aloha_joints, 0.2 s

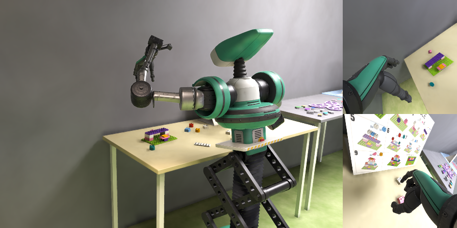R joints 23 38 11 101 11 -91 43, 517 -506 848, 1 0 -100, 62 -79 1, 44, tips 15 6 120, 14 88 121, 7 43 74, -9 40 66, -21 39 60. L joints 98 60 -45 110 76 -105 41, 489 263 1164, 0 0 -100, -100 0 0, 96, tips 15 12 123, 21 -106 124, 4 -106 125, -13 -107 122, -28 -104 102. Torso joints 203. Base. Camera -1030 1251 1428, 77 -59 -25, -60 -80 2
[1.710, 1.047, -0.784, 1.923, 1.321, -1.841, 0.709, 1.00, 0.015, 0.012, 0.123, 0.021, -0.106, 0.124, 0.004, -0.106, 0.125, -0.013, -0.107, 0.122, -0.028, -0.104, 0.102, 0.397, 0.664, 0.184, 1.760, 0.189, -1.593, 0.749, 0.46, 0.015, 0.006, 0.120, 0.014, 0.088, 0.121, 0.007, 0.043, 0.074, -0.009, 0.040, 0.066, -0.021, 0.039, 0.060, 0.203, 0.000, 0.000, 0.000]

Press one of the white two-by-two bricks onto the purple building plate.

[1.711, 1.047, -0.783, 1.927, 1.321, -1.842, 0.712, 1.00, 0.015, 0.012, 0.123, 0.021, -0.106, 0.124, 0.004, -0.106, 0.125, -0.013, -0.107, 0.122, -0.028, -0.104, 0.102, 0.395, 0.665, 0.186, 1.761, 0.190, -1.593, 0.749, 0.46, 0.015, 0.006, 0.120, 0.014, 0.088, 0.121, 0.007, 0.043, 0.074, -0.009, 0.040, 0.066, -0.021, 0.039, 0.059, 0.203, 0.006, 0.005, -0.028]
